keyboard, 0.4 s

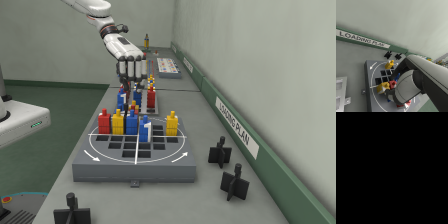R -115 252 845, 5 100 -4, 80 -7 -60, 22, tips 21 37 176, 21 97 178, 9 62 103, -14 57 93, -31 57 82. Camera 443, 3 37 93, 100 -7 0

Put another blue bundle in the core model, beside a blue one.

> a37 f2 w83 x1 little 0 -1 1
